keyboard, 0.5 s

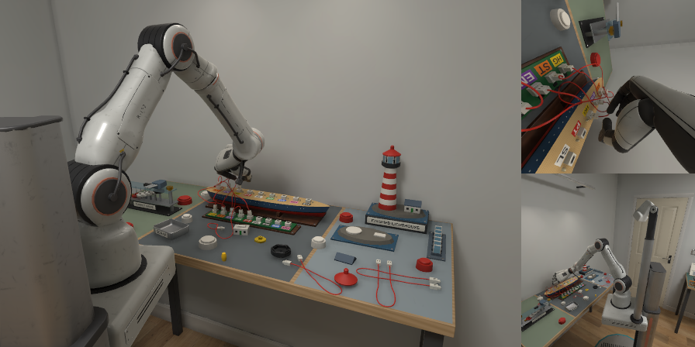R -91 424 1339, 30 68 67, -89 -4 44, 3, tips 25 49 154, 25 84 156, 9 62 104, -14 57 93, -30 56 84. Base. Camera 534, -1 29 96, 100 2 0

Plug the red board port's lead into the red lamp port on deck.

> a21 r70 s1 i6 q14 l18 thumb -1 -5 2 index -1 4 2 middle 0 0 3 ring 0 0 3 little 0 -1 2
